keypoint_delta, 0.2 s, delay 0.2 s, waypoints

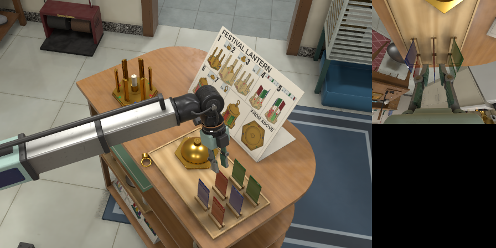R 129 1061 773, 19 94 -28, 82 0 57, 24. Camera 2028, 2 75 66, 100 -2 0

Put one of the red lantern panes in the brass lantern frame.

R502501498500498497501498496
